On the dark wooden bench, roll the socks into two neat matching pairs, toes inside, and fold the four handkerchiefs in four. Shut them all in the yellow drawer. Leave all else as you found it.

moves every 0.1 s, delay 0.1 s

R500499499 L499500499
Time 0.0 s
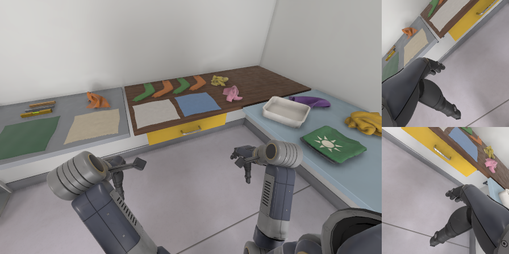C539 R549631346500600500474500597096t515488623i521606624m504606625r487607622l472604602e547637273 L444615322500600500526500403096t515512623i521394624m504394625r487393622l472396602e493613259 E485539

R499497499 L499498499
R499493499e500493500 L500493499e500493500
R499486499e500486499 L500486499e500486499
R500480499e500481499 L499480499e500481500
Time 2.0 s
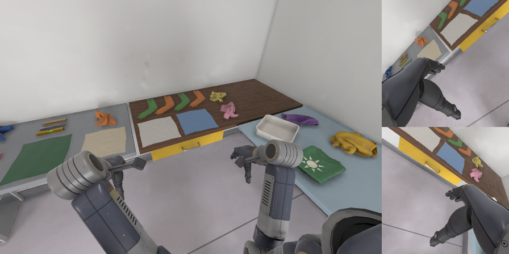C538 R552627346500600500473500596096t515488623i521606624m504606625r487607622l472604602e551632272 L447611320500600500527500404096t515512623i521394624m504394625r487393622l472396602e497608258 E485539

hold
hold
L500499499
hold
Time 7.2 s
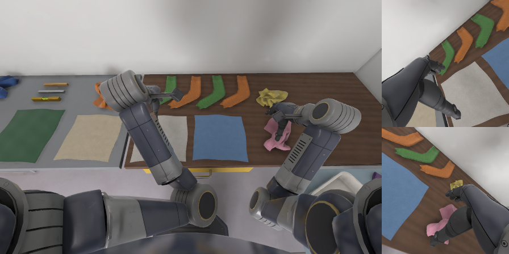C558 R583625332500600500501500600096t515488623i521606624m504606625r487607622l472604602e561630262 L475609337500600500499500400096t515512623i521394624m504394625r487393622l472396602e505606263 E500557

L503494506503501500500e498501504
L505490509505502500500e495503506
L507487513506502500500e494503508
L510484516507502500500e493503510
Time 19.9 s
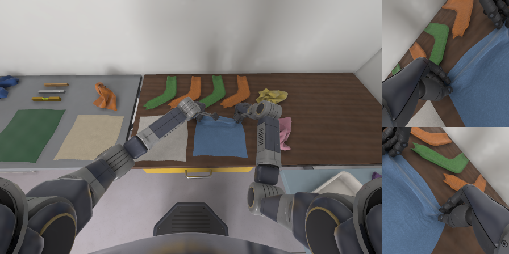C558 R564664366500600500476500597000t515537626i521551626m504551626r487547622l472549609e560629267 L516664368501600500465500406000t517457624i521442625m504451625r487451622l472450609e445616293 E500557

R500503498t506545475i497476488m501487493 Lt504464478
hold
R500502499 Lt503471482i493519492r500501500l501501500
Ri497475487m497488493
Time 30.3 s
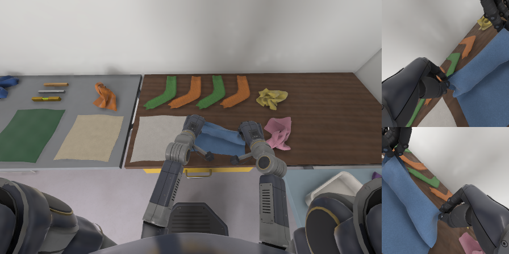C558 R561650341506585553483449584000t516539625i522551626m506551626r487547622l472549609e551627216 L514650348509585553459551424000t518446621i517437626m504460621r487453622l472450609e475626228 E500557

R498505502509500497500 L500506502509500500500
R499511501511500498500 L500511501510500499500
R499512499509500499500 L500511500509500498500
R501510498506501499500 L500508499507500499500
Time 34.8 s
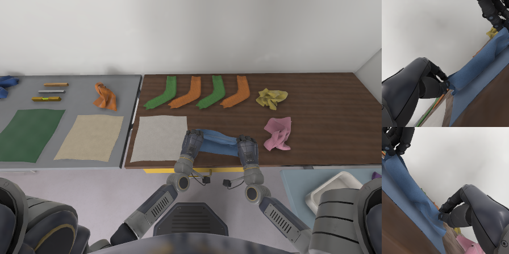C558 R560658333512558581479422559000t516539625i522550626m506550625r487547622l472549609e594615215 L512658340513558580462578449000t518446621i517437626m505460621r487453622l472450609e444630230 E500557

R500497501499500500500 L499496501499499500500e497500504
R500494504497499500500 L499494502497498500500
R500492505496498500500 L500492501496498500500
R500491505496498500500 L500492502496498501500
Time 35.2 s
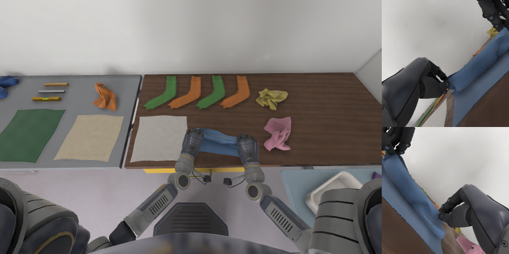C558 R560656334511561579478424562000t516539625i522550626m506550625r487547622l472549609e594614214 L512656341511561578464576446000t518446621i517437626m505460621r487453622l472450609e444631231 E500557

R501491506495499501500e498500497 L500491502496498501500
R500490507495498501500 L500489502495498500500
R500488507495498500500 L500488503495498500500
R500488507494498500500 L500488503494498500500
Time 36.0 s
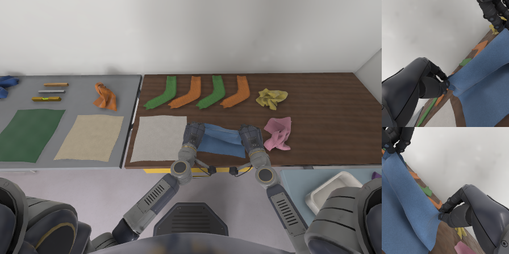C558 R560649339506572569476434571000t516539625i522550626m506550625r487547622l472549609e578620210 L513649343506572569466567434000t518446620i517437626m505461620r487453622l472450609e446631234 E500557

R499492504498499500500e443515501 L500494501497499501500
R501487508496498500500e450514512 L499490503496498501500
R502483511493497500500e465513522 L499485505493497500500
R503483512490497500500 L500482506491497500500
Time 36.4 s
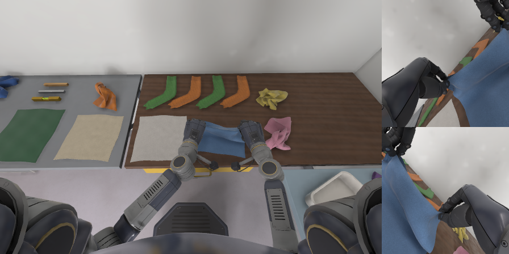C558 R560644343504577564474439575000t516539625i522551626m506551626r487547622l472549609e557626215 L513644345504577564468561428000t518445620i517437626m505461620r487453622l472450609e447632238 E500557

R503482512489496501500 L501480507490497501500
R502480511489497501500 L501480508490497501500
R501478511490498500500 L501479508490497500500
R500478510491499500500 L500478508490498500500
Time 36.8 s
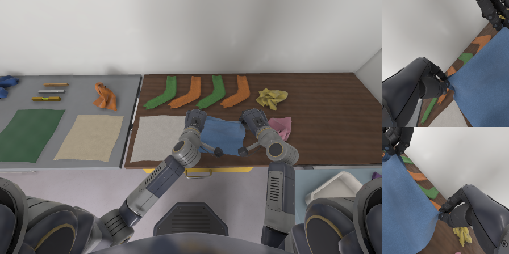C558 R561636348500586551471451582000t516539625i522551626m506551626r487547622l472549609e554631230 L513636348500586551470549418000t518445620i517437626m505461620r487453622l472450609e449632251 E500557

R499478510491500500500 L499477508491500500500
R499478510491500500500 L499478508491500500500
R499478510491499500500t505542476 L499478509491500500500
R499479510492500500500 L500479509492500500500
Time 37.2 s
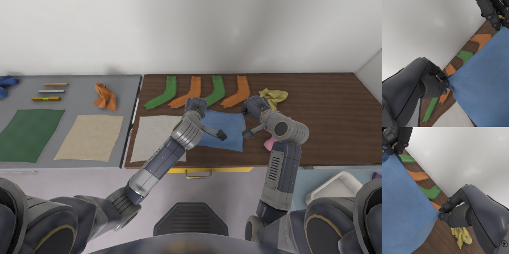C558 R561627352500592539471463588000t516540625i522551626m506551626r487547622l472549609e554632249 L513627351500592539470537412000t518445620i517437627m505461620r487453622l472450609e452630266 E500557

R499480509492500500500 L499480509493500500500e514491525
R499481507493500500500 L499480508493500500500e527493513
R500482506493500500500 L500481507493500500500e536493506
R499483505494500500500 L500484506494500500500e534492505
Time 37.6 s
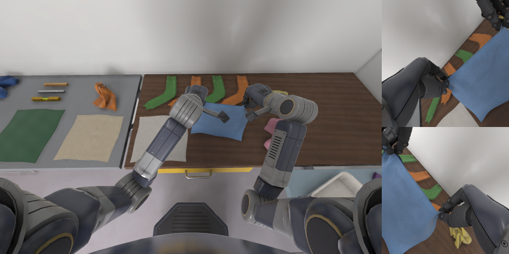C558 R561619355500596529471473592000t516540625i522551626m506551626r487547622l472549609e555630265 L513619354500596529470527409000t518444620i517436627m505461620r487453622l472450609e463626273 E500557

R499485505494500500500 L500486506495500500500e528491507
R499486505495499499500 L499487506495499500500e523490509
R499487505496500499500 L498487505496499500500e520490509
R499488504496500500500 L499488504496500500500e515490510
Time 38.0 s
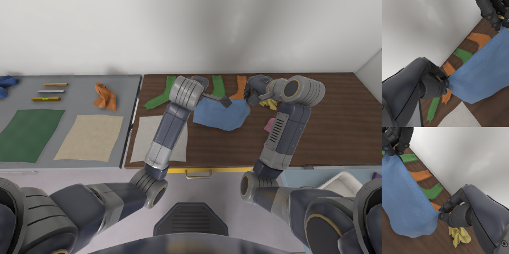C558 R561613358500598521471480594000t516540625i522551626m506551626r487547622l472549609e555626276 L513613357500598521471520407000t518444620i517436627m505461620r487453622l472450609e473622276 E500557

R499489502496500500500 L500490503496500500500
R500490502497500500500 L500490503497499500500
R500491502497500500500 L500491503498499500500
R499494501 L500494502498499500500
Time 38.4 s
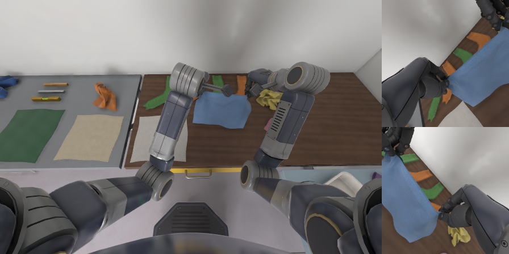C558 R561609359500599516471485594000t516540625i522551626m506552626r487547622l472549609e556622283 L514609359499599516471515406000t518444620i517436627m505461620r487453622l472450609e477618280 E500557

hold
L499499499
hold
hold
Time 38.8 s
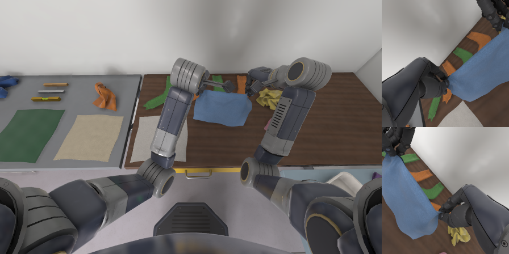C558 R561609359500599515471486595000t516540625i522551626m506552626r487547622l472549609e556622283 L514609359499599515472514405000t518444620i517436627m505461620r487453622l472450609e478618281 E500557

hold
hold
hold
hold
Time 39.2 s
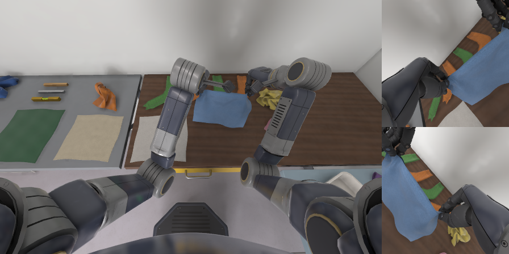C558 R561609359500599515471485595000t516540625i522551626m506552626r487547622l472549609e556622283 L514609359499599515472514405000t518444620i517436627m505461620r487453622l472450609e478618281 E500557

R499500499
hold
hold
R499499499
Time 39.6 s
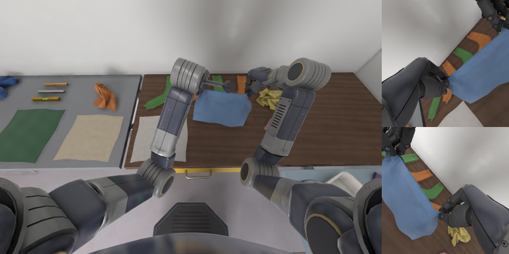C558 R561609359500599515471485595000t516540625i522551626m506552626r487547622l472549609e556622283 L514609359499599515472514405000t518444620i517436627m505461620r487453622l472450609e478618281 E500557

hold
hold
hold
hold
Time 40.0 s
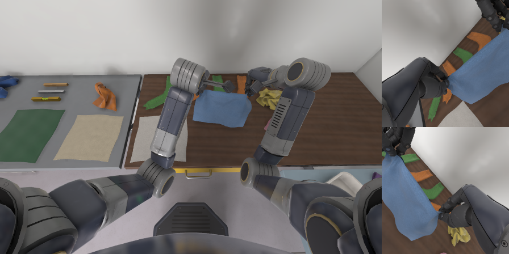C558 R561609359500599515471486595000t516540625i522551626m506552626r487547622l472549609e556622283 L514609359499599515472514405000t518444620i517436627m505461620r487453622l472450609e478618281 E500557

hold
hold
hold
hold
hold
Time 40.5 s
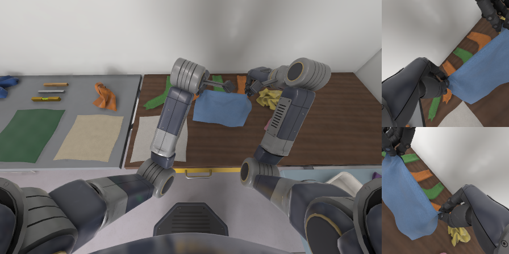C558 R561609359500599515471485595000t516540625i522551626m506552626r487547622l472549609e556622283 L514609359499599515472514405000t518444620i517436627m505461620r487453622l472450609e478618281 E500557

R499502498502500500500 L498502499502500500500
R499505498503501500500 L497505499504501500500
R499507497504501500500 L497507498504501499500
R499507497505501500500 L498507498505500499500
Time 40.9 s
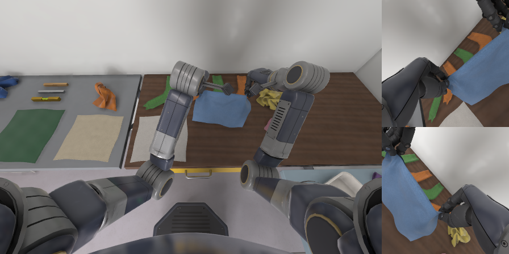C558 R560610359500598518472483594000t516540625i522551626m506552626r487547622l472549609e555624279 L513610359499598519471518406000t518444620i517436627m505461620r487453622l472450609e475620278 E500557

R499507497505501500500 L498508497505500499500
R499507497506500501500 L499508497506500500500
R499508496506500501500 L499508497506499500500
R500509495506501500500 L499508496506499499500
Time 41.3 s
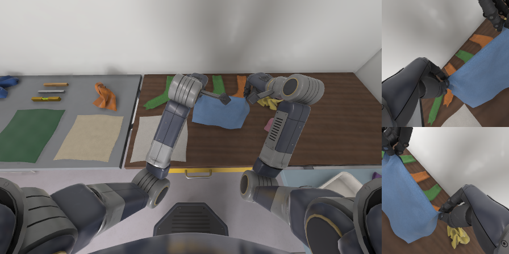C558 R560614358500596526472474593000t516540625i522551626m506551626r487547622l472549609e555628271 L513614359500596527471526408000t518444620i517436627m505461620r487453622l472450609e472624273 E500557

R499509495505501500500 L499508495505500499500
R499508494 L499508495503500500500
R499508493 L500509494
R500509492 L500509492
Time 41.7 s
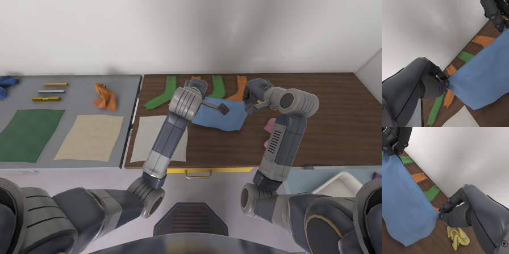C558 R560618357500595532473469591000t516540625i522551626m506551626r487547622l472549609e554630264 L513618357501595532472531409000t518444620i517436627m505461620r487453622l472450609e468627268 E500557

R500509490 L499509490
R500509487 L499509487
R499510485 L500510485
R499510484 L500510484
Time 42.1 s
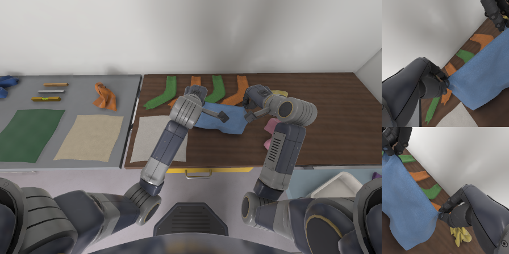C558 R560622352500595532473470591000t516540625i522551626m506551626r487547622l472549609e554632256 L513622353501595532472531409000t518444620i517436627m505461620r487453622l472450609e465629263 E500557

R500510484 L499510484
R500511484 L499511483
R500511484 L500511484
R499511484 L500511484
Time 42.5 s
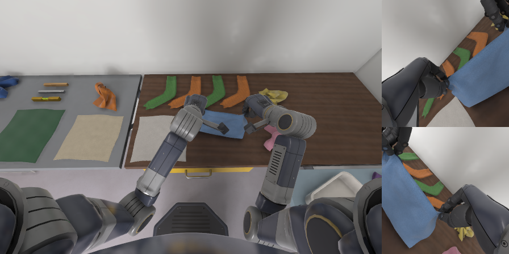C558 R560627346500595532473470591000t516540625i522551626m506551626r487547622l472549609e554632246 L513627346501595532472531409000t518444620i517436627m505461620r487453622l472450609e461631257 E500557

R499511484 L500511484499500500500
R500511484499500500500 L499511484
R500510484 L499511484499500500500
R499510484499500500500 L500511484
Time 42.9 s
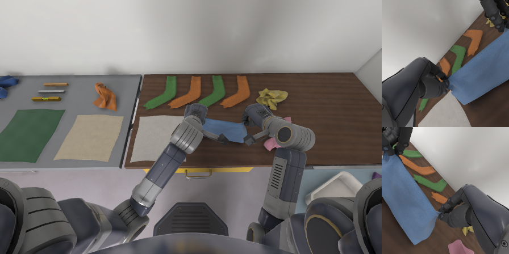C558 R560632339500595531473470592000t516540625i522551626m506551626r487547622l472549609e554632236 L513632339500595531472530409000t518444620i517436627m505461620r487453622l472450609e456632252 E500557

R499511484 L500510484
R500511485499500500500 L500510484499500500500
R500510486 L500511485
R500510486499500500500 L499511487499500500500
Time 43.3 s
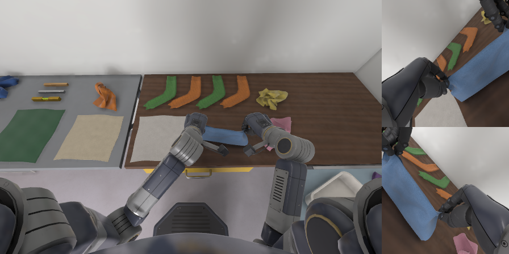C558 R560637332500595530474471592000t516540625i522551626m506551626r487547622l472549609e554630226 L513637333501595530472529408000t518444620i517436627m505461620r487453622l472450609e452632247 E500557

R499510487499500500500 L499510488
R500510488499500500500 L500509488499500500500
R500510489499500500500 L500509489499500500500
R500509490499500500500 L500509490499500500500
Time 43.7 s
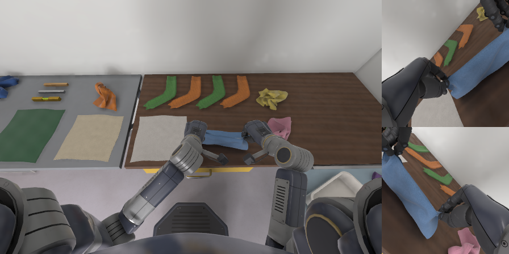C558 R560642327500596528474473592000t516540625i522551626m506551626r487547622l472549609e554628219 L513641328500596529472527408000t518444620i517436627m505461620r487453622l472450609e448632244 E500557

R499508491498500500500 L499509491499500500500
R500508492 L499508492499500500500
R500508492 L500508492499500500500
R500507493499500500500 L500507492499500500500
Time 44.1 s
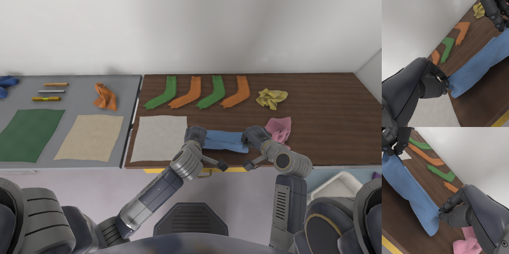C558 R560646324500596526474474593000t516540625i522551626m506551626r487547622l472549609e553626215 L512646324500596527472526408000t518444620i517436627m505461620r487453622l472450609e446632242 E500557

R499506493 L500506493499500500500
R499506494499500500500 L500506494
R500506494 L500506495499500500500
R500505495 L499506495
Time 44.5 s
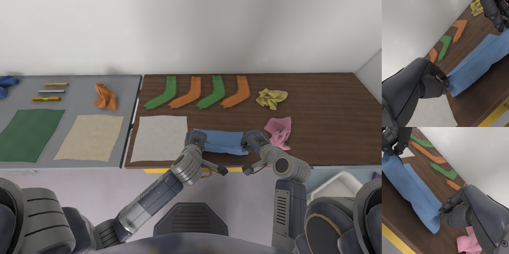C558 R560649321500597525474476593000t516540625i522551626m506551626r487547622l472549609e553625212 L513649322500597526472525407000t518444620i517436627m505461620r487453622l472450609e444632241 E500557

R500504495 L499505495
R500504495499500499500 L500504495
R500503497
R499501499500500500500
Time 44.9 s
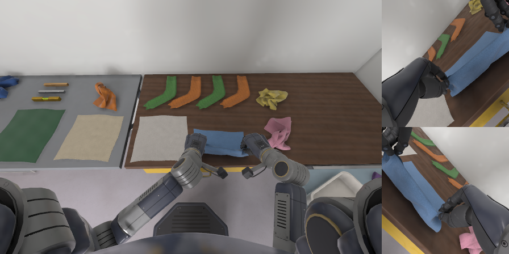C558 R560651319500597524474477594000t516540625i522551626m506551626r487547622l472549609e553624210 L513651320500597525472524407000t518444620i517436627m505461620r487453622l472450609e443632240 E500557

hold
R500499499
L499500499
hold
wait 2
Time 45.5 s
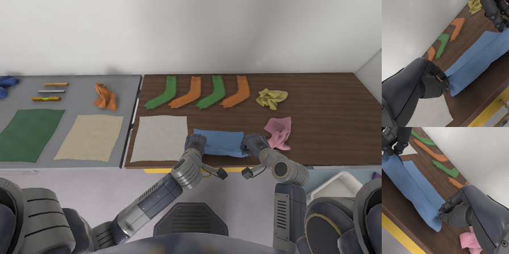C558 R560651319500597524474477594000t516540625i522551626m506551626r487547622l472549609e553624210 L513651320500597525472524407000t518444620i517436627m505461620r487453622l472450609e443632240 E500557

R500501500 L500501501
R500502501 L500502502500501500500
R500502501501501500500 L500502503
R500503501 L501503503
R500503501501501500500 L501503504501501500500
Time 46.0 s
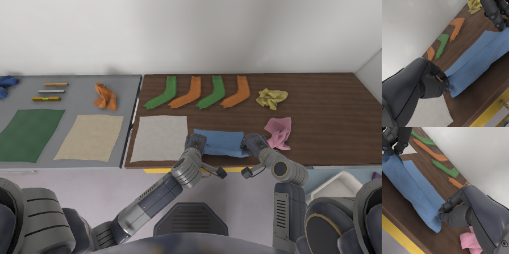C558 R560652320500597525474476594000t516540625i522551626m506551626r487547622l472549609e553624210 L513652321501597525471524407000t518444620i517436627m505461620r487453622l472450609e444632240 E500557

R500503502501501500500 L501504504
R500504503501502500500 L501504504501501499500
R501504504 L501504505502502499500
R500504504501502500500 L500505506
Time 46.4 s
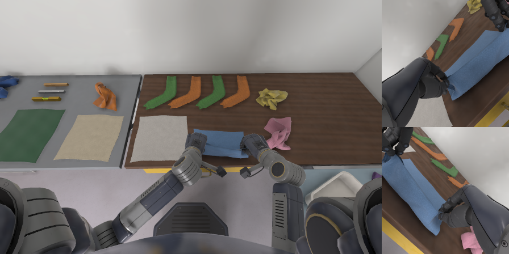C558 R561654322501596526476475594000t516540625i522551626m506551626r487547622l472549609e553624210 L513654323502596526470526408000t518444620i517436627m505461620r487453622l472450609e444632240 E500557

R500503504502502500500 L500504507501501500500
R500503505502502500500 L501503509502502500500
R500503506502502500500 L500502509
R500501507 L500501509502501500500
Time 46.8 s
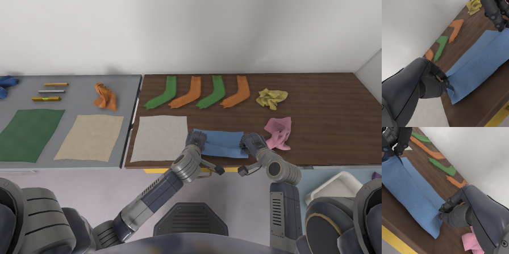C558 R561655324502596529479472594000t516540625i522551626m506551626r487547622l472549609e553624211 L514656327502596528467527410000t518444620i517436627m505461620r487453622l472450609e445632241 E500557

R500500507501501500500 L500500509
R500499508502500500500 L500500510501501500500
R500499509 L500499510
R500500509501500500500 L500499510502500500500
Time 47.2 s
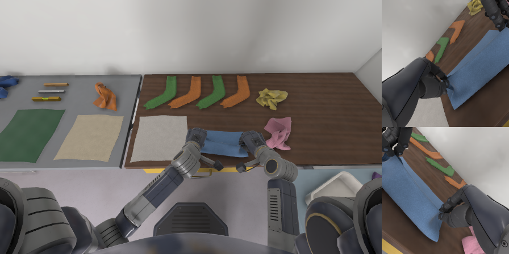C558 R561656328502595531480470593000t516540625i522551626m506551626r487547622l472549609e553626214 L514656332502595530466529410000t518444620i517436627m505461620r487453622l472450609e447632242 E500557

R500500509 L500500510
R500499509501500499500 L499500509501500499500
R500499509502500499500 L500499508501500499500
R499499508 L500499507502500500500
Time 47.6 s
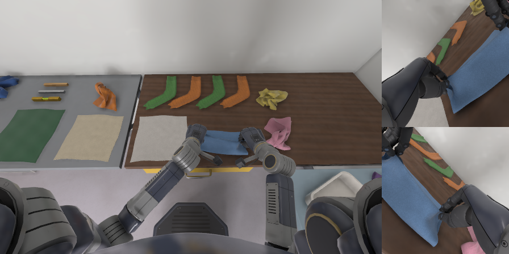C558 R562656333502595532479469593000t516540625i522551626m506551626r487547622l472549609e554627218 L514656337503595531467530411000t518444620i517436627m505461620r487453622l472450609e449632244 E500557

R499499507 L500499507
R500499507501500500500 L499499507
R500500506 L499500506
R500500506 L499500505501500500500
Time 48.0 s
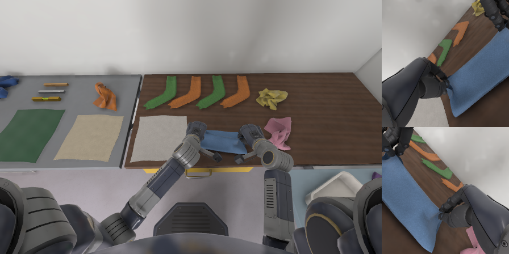C558 R562656336502594533479468592000t516540625i522551626m506551626r487547622l472549609e554629221 L514656340502594533467532411000t518444620i517436627m505461620r487453622l472450609e450632245 E500557

R500499505501500500500 L500499504
R499499504 L500499504
R499499504 L500499503
hold
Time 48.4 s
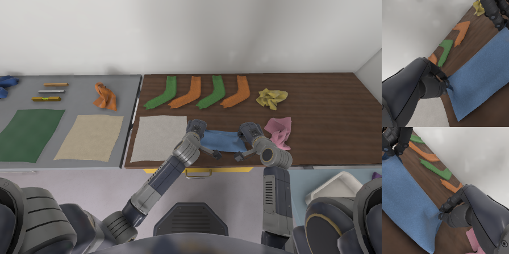C558 R561656339502594534479467592000t516540625i522551626m506551626r487547622l472549609e554629223 L514656342502594533467532411000t518444620i517436627m505461620r487453622l472450609e451632246 E500557

hold
hold
hold
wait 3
R500501499 L499501499
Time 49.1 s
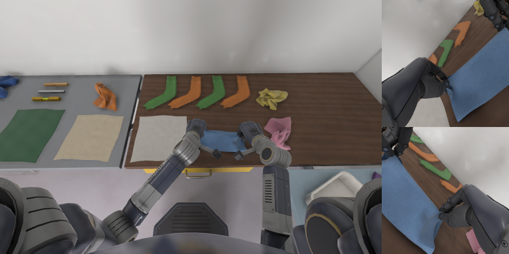C558 R561656339502594534479467592000t516540625i522551626m506551626r487547622l472549609e554629223 L514656342502594533467532411000t518444620i517436627m505461620r487453622l472450609e451632246 E500557

R500502499499501500500 L499502499499500500500
R500503498497501500500 L500503499498500500500
R500503498497500500500 L500503498497500500500
R500504498496500501500 L500504498497500500500
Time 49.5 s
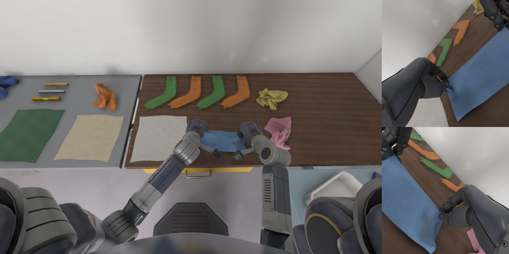C558 R562657339502595531480470593000t516540625i522551626m506551626r487547622l472549609e554630224 L514657342502595530467529410000t518444620i517436627m505461620r487453622l472450609e451632247 E500557

R500505498496500501500 L500505498496500500500
R500506498496500500500 L500506498496500500500
R499506497495500500500 L499506498496500500500
R499505497496500500500 L499505497496500500500
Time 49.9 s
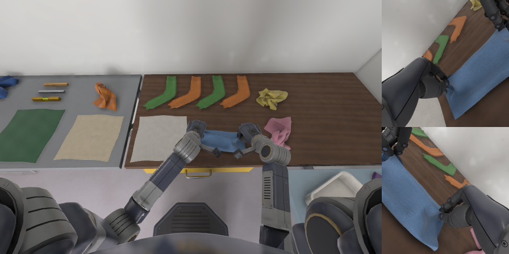C558 R562660338502597524480477595000t516540625i522551626m506551626r487547622l472549609e554630226 L514660341502597525467524409000t518444620i517436627m505461620r487453622l472450609e452632248 E500557

R499504498497500500500 L499504498497500500500
R500503499497500500500 L500503498498500500500
R500502499 L500502499498500500500
R500502499499500500500
